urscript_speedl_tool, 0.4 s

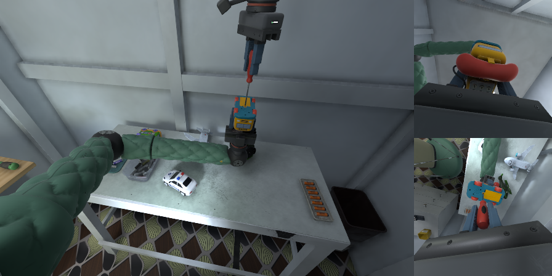R 118 142 466, -1 100 1, -34 -1 94, 22. L 123 293 488, 0 -100 0, -99 0 16, 57. Base. Head 9 39. Camera 691, 0 64 77, 100 0 0

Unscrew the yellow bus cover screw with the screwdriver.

speedl(in_tool([0.000, 0.000, 0.020, 0.01, -0.01, -0.42]), a=5) # right
rq_move(255) # right
speedl(in_tool([-0.001, 0.000, 0.000, 0.00, 0.00, 0.00]), a=5) # left
rq_move(145) # left
set_base([0.000, 0.000, 0.000])
set_head([0.00, 0.00])
